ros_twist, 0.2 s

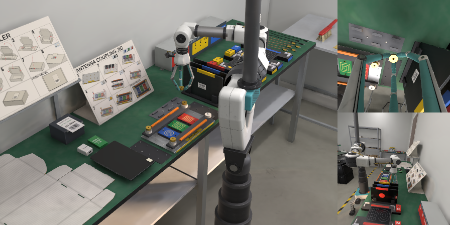R 447 -492 86, 1 0 -100, -51 -86 0, 22, tips 0 -18 199, 15 8 199, -15 9 199. Base. Camera -358 1534 1368, 33 -77 -55, -92 -40 0

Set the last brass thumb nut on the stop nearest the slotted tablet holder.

twist: {linear: {x: -0.162, y: 0.098, z: 0.001}, angular: {x: -0.01, y: 0.02, z: 1.68}}
gripper: {position: 0.007}
thumb: {thumb_x: 0.000, thumb_y: 0.000, thumb_z: 0.000}
index: {index_x: 0.000, index_y: 0.000, index_z: 0.000}
middle: {middle_x: 0.000, middle_y: 0.000, middle_z: 0.000}
cmd_vel: {linear: {x: 0.000, y: 0.000}, angular: {z: 0.00}}
